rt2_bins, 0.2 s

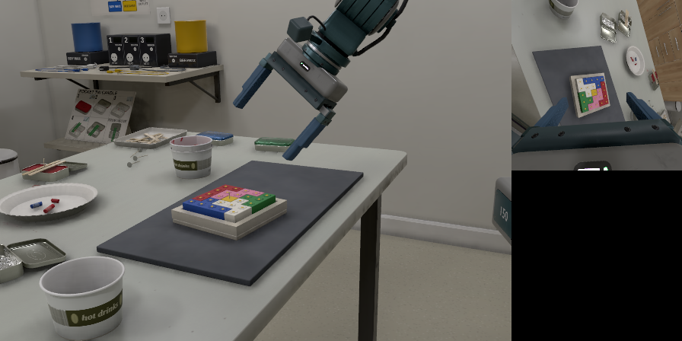R 548 -16 171, 64 -2 -76, 64 -52 56, 110. Camera 491 782 344, 9 -95 -29, -100 -8 -3

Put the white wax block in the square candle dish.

1 128 128 128 128 128 128 0
